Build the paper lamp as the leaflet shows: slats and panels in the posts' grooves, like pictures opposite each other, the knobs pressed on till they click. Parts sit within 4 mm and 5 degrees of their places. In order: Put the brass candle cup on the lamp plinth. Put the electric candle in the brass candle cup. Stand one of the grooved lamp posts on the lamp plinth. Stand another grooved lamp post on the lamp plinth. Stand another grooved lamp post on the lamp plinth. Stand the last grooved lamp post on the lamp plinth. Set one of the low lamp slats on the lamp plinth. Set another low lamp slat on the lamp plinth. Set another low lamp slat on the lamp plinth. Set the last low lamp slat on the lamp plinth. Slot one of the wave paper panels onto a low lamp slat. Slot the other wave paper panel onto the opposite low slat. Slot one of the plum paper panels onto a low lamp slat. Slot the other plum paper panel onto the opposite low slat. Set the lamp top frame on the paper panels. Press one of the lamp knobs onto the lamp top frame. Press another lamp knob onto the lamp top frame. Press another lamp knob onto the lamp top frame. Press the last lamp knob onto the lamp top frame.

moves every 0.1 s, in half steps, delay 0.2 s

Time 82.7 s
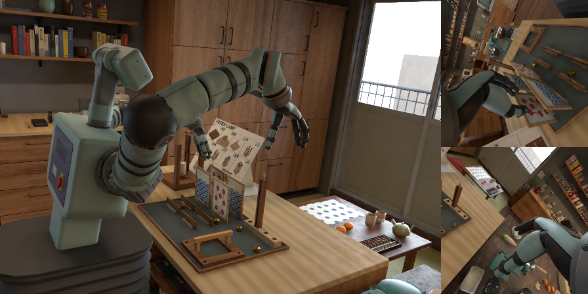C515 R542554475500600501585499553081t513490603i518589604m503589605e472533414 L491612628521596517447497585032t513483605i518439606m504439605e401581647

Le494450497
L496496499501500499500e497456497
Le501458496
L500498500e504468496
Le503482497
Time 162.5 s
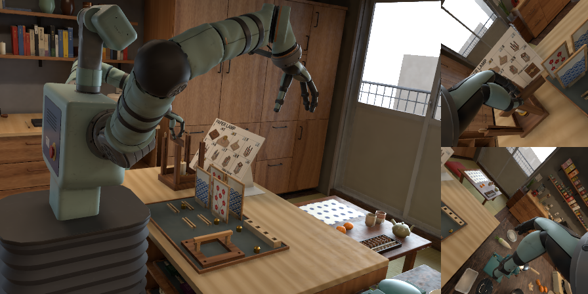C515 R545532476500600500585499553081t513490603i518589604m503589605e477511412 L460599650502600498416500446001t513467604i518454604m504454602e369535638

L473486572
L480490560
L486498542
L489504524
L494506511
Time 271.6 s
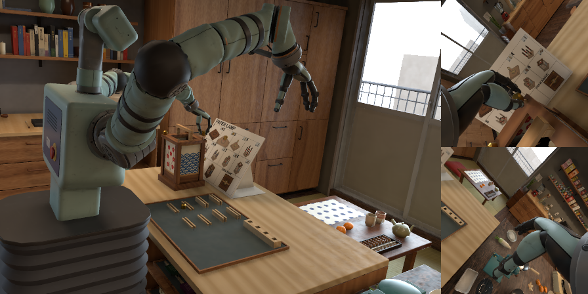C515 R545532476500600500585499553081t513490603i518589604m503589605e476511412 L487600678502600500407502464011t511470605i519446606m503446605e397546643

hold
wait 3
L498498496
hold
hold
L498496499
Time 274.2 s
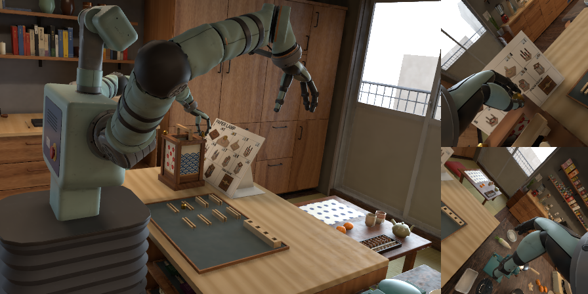C515 R545532476500600500585499553081t513490603i518589604m503589605e476511412 L487601677505599485406500465011t511470605i519446606m503446605e398549643

L498506499
L498506499
L498506499
L498504499499500502500
L497502498
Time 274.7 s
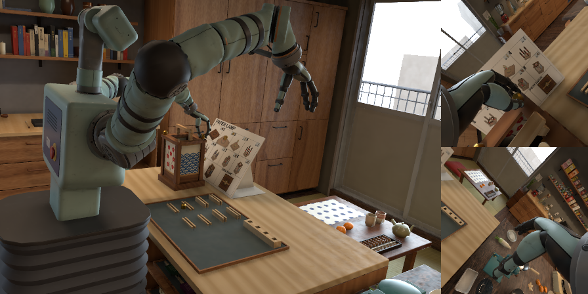C515 R545532476500600500585499553081t513490603i518589604m503589605e476511412 L487603678505599485406500465011t511470605i519446606m503446605e399551643

L498504496
hold
L498502499
hold
hold
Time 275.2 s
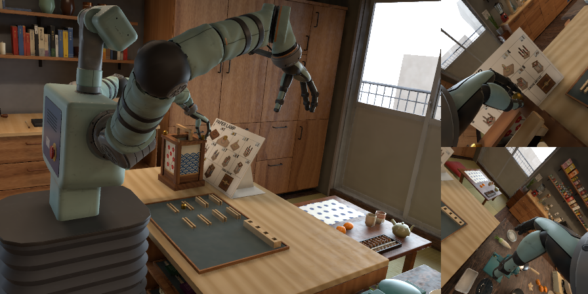C515 R545532476500600500585499553081t513490603i518589604m503589605e476511412 L487604677505599485406499465011t511470605i519446606m503446605e399551643

L498500499t500493498i500502499m500504498
L498498499t500501500i500501500m500501500
Li500499500m500499500
Lt500502500i500498500m500498500
Lt500502500i500497500m500498500
L498494499t500502500i500497500m500497500e504490498
L498480499t501510499i499492500m500492500e506486499
L497466498t501512499i499491500m501489500
L494454491502504501500i499494500m501493500
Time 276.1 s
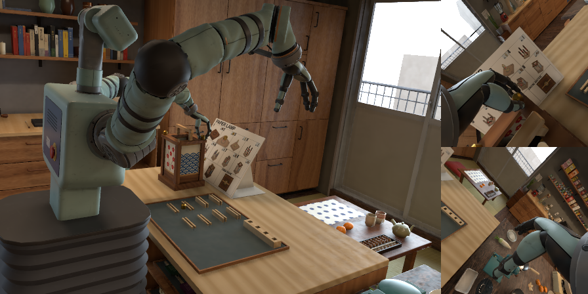C515 R545532476500600500585499553081t513490603i518589604m503589605e476511412 L487604677504599485406499465018t511474605i519443606m502443605e399550643

L494448481502510501500i499499500m501498500
L492454467500518500500m500502500
L490466453500528500500
L488480439502538501500m500502500
L488496426502546501500
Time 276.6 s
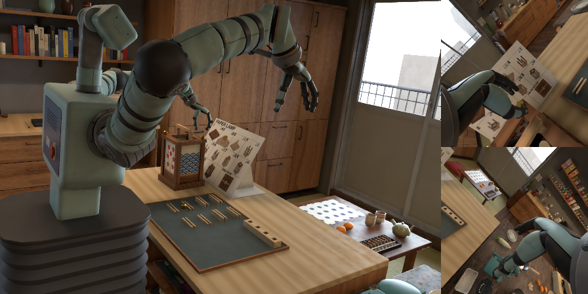C515 R545532476500600500585499553081t513490603i518589604m503589605e476511412 L486592671502599486402499478036t512485604i518437606m503436605e395545643

L487512420500550500500
L488524419501552498500
L490536420501554498500
L490544420503554500500e506520502
L493552420503552500500
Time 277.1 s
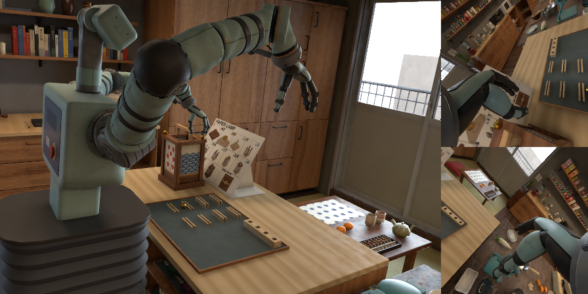C515 R545532476500600500585499553081t513490603i518589604m503589605e476511412 L482595652497599489402499519035t512485604i518437606m503437605e392546643

L493558420501552498500
L492564421501552498500
L492570421502552497500
L490576423504552495500
L488582426504552495500
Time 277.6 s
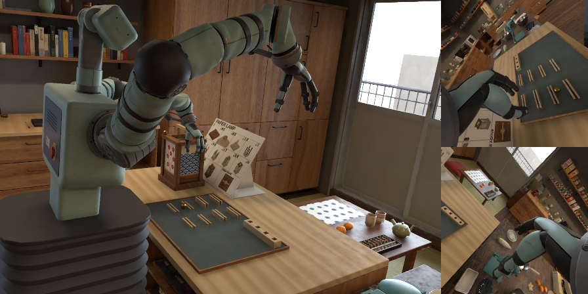C515 R545532476500600500585499553081t513490603i518589604m503589605e476511412 L479614629494600495427499568035t512485604i518437606m503437605e395557643

L490586430504548495500e529552492
L490586437504544495500e531552488
L490580450502536494500e525552486
L492572461502528494500
L494564475502518497500
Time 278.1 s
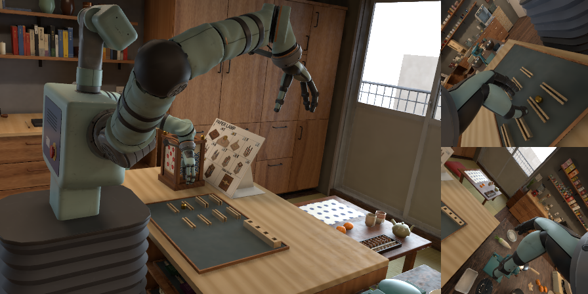C515 R545532476500600500585499553081t513490603i518589604m503589605e476511412 L477636612498600500460499591035t512485604i518437606m503437605e401569641

L494552488501508498500
L496536495
L497522498
L497510500
L498504499
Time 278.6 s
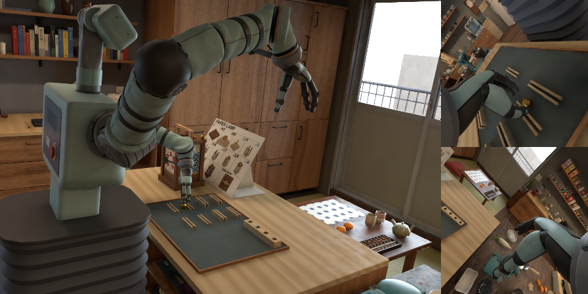C515 R545532476500600500585499553081t513490603i518589604m503589605e476511412 L476651608500600500471500596035t512485604i518437606m503437605e405579638

hold
hold
hold
L498512499t501498500i500502500m500501500
L498526499498502499500t501493499i500506499m500503499
L500526500t501498500i500502500m500501500
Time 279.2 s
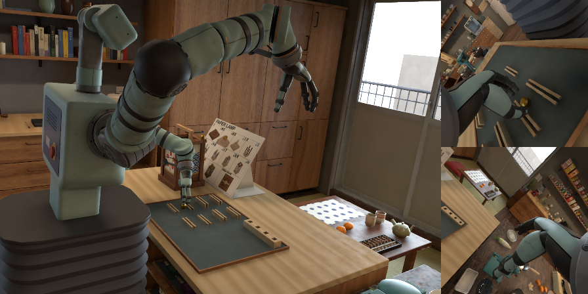C515 R545532476500600500585499553081t513490603i518589604m503589605e476510412 L476652608500600501470499595035t512485604i518437606m503437605e405581637

L498520499500500500500t501493499i500505499m500503500
L497510500t500501500i500499500m500501500
hold
hold
hold
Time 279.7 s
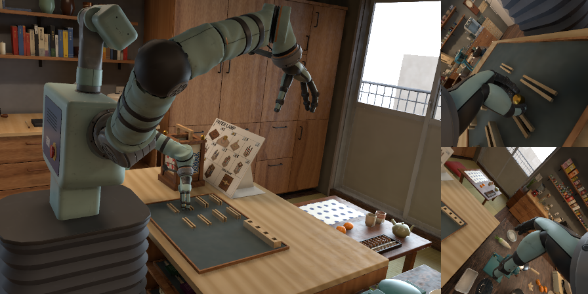C515 R545532476500600500585499553081t513490603i518589604m503589605e476511412 L476658608500600500471500596026t513479604i518442605m503440605e406585635

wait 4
L499498502
hold
L498498499
hold
Lt500494501i501504501m500504501
Lt500493501m500505500
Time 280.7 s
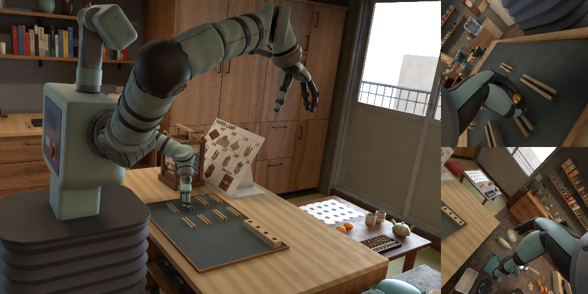C515 R545532476500600500585499553081t513490603i518589604m503589605e476511412 L476658608500600500471500596029t513482604i518440605m503440605e406585635

Lt500493500i501505500m500506499
Lt501491500i500507499m500507499
Lt501491499i499507499m500506499
Lt501491499i499506499m500506499
Lt501487497i499507498m500507498
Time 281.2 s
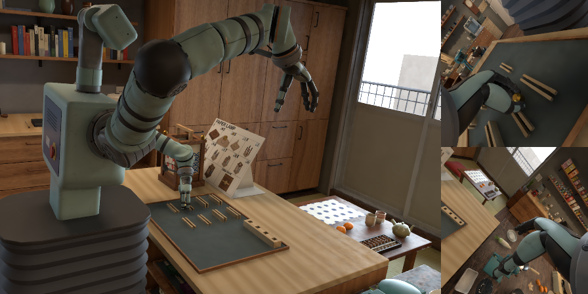C515 R545532476500600500585499553081t513490603i518589604m503589605e476511412 L476658608500600500471500596014t513474605i519446606m503447605e406585635

Lt500487497
Lt499487496
Lt499486496
Lt498486496m501505498
hold
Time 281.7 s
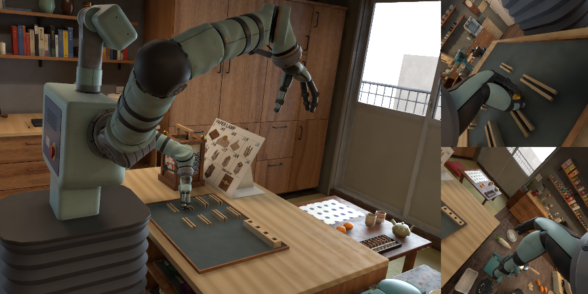C515 R545532476500600500585499553081t513490603i518589604m503589605e476511412 L476658608500600500471500596011t513472605i518447606m503449605e406585635

hold
L497476500
L498454503500498500500
L496430509500488500500
L494410518501478498500e471438526
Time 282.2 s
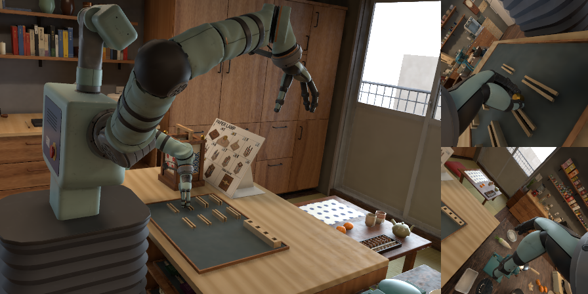C515 R545532476500600500585499553081t513490603i518589604m503589605e477511412 L476655608500600500471500596011t512472605i519447606m503449605e405584636

L493398532500468497500
L490396543498460499500
L489400552500458500500
L490404557500458500500
L488406563500456500500
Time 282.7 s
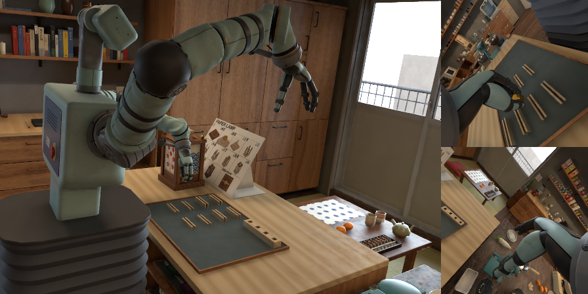C515 R545532476500600500585499553081t513490603i518589604m503589605e476511412 L475630616501600501445500584011t512472605i519447606m503448605e396567642

L485410566500456500500
L481414568499456502500
L480416573499454502500
L477426578500454500500
L473440580500458500500e470462490
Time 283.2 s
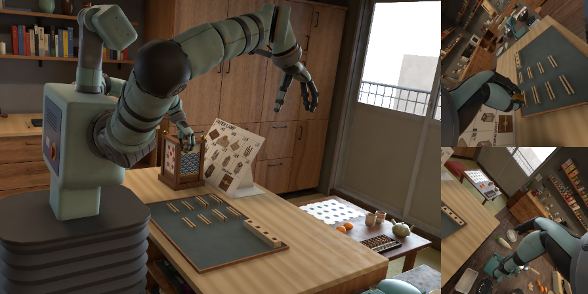C515 R545532476500600500585499553081t513490603i518589604m503589605e477511412 L472606635500600501415499553011t512472605i519447606m503448605e383551643

L471462576499462502500
L470484567499468502500
L470506553500478500500
L477518538500488500500
L487520520
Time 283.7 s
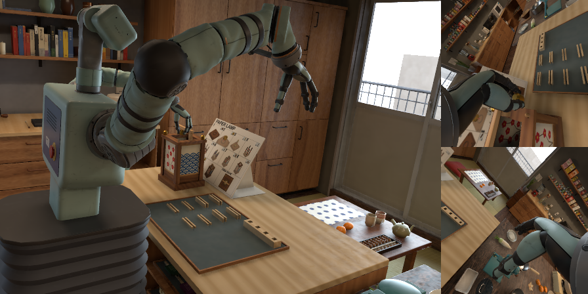C515 R545532476500600500585499553081t513490603i518589604m503589605e477511412 L465595656499600500402499520011t512472605i519447606m503448605e375543641

L492516507
L497510500
L498504499
L498500499
hold
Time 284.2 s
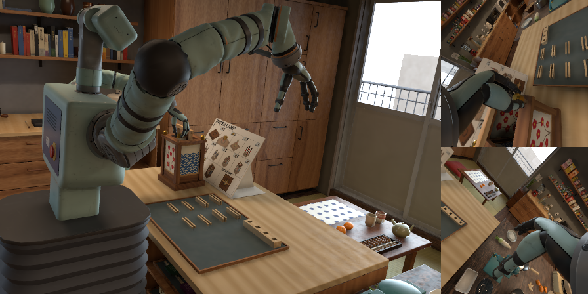C515 R545532476500600500585499553081t513490603i518589604m503589605e477511412 L463600660499600500401499517011t512472605i519447606m503448605e373544641

hold
L498498496
hold
L497500498
L497500498
L498502496
L500502497
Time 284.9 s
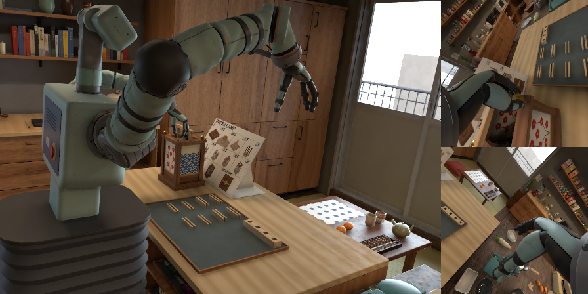C515 R545532476500600500585499553081t513490603i518589604m503589605e477511412 L462601660499600500401499517011t512472605i519447606m503448605e373544641

L498504499
L498506499
L498506499
L498506499
L498506499
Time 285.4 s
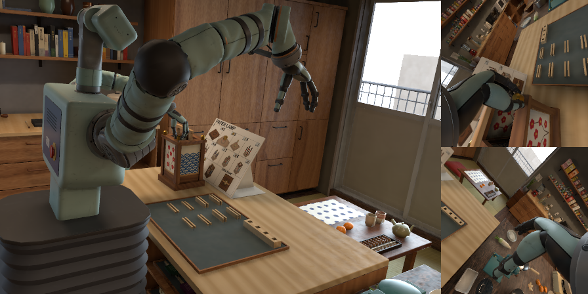C515 R545532476500600500585499553081t513490603i518589604m503589605e477511412 L462603660499600500401499517011t512472605i519447606m503448605e373545641

L498504499
L498502499503500500500
L498502499
L497502498
hold
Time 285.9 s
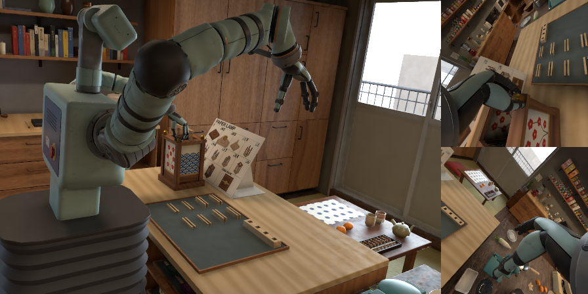C515 R545532476500600500585499553081t513490603i518589604m503589605e477511412 L462604660499600501401499517011t512472605i519447606m503448605e373546641

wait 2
L498500499t500490497i499505498m500505498
L498498499t500497499i500502499m500502499
Lt500501500i500499500m500499500
Lt500501500i500499500m500498500
Lt500501500i500498500m500498500
L498494499t500502500i500497500m500497500
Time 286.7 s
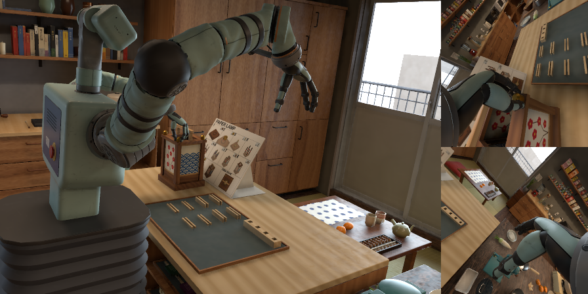C515 R545532476500600500585499553081t513490603i518589604m503589605e477511412 L462605660499600501401499517014t512473606i519446605m503448605e373546641

L498480499t500507499i500494500m500494500
L498466496t501511499i500490500m500489500
L500454487t501513499i499489500m501488500
L500450473499500502500t501509499i499493500m501493500
L499458444496500502500i499499500
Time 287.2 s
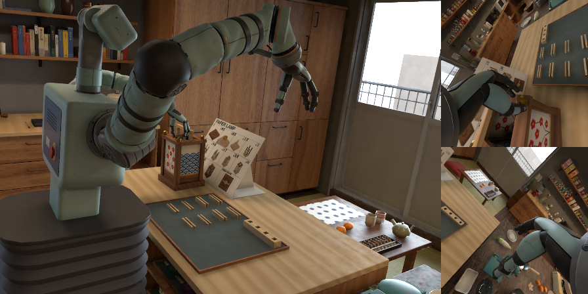C515 R545532476500600500585499553081t513490603i518589604m503589605e477511412 L462599659499600501401499517034t512483605i519436606m503437605e372543641

L499470422t500501500i500501500
L496486412497500500500
L496496412
L495500424500500500500
L495502436501500498500
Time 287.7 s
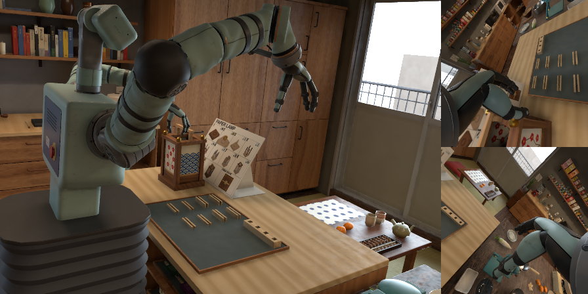C515 R545532476500600500585500553081t513490603i518589604m503589605e477511412 L462593641498600499401498517040t512487605i518434606m504434605e368539639

L494498451501500498500
L496494465
L497494480
hold
L498498499
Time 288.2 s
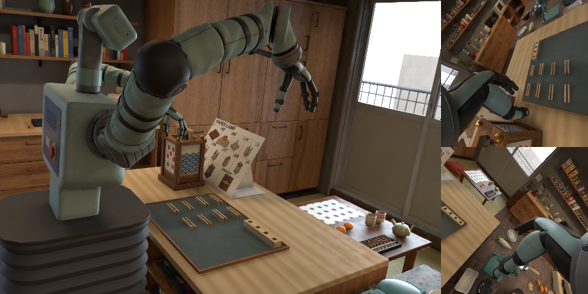C515 R545532476500600500585499553081t513490603i518589604m503589605e477511412 L460593627499600501401499516040t512487605i518434606m504434605e366537638

hold
hold
hold
hold
hold
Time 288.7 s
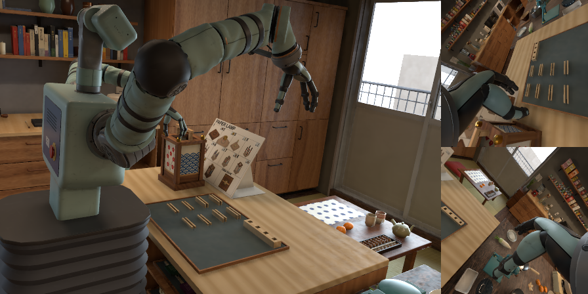C515 R545532476500600500585499553081t513490603i518589604m503589605e477511412 L460593627499600500401499516040t512487605i518434606m504434605e366537638

hold
hold
hold
hold
hold
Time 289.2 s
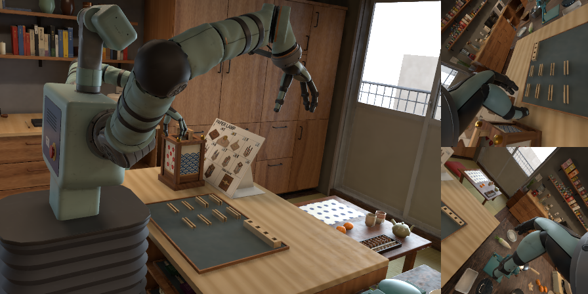C515 R545532476500600500585499553081t513490603i518589604m503589605e477511412 L460593627499600500401499516040t512487605i518434606m504434605e366537638

done
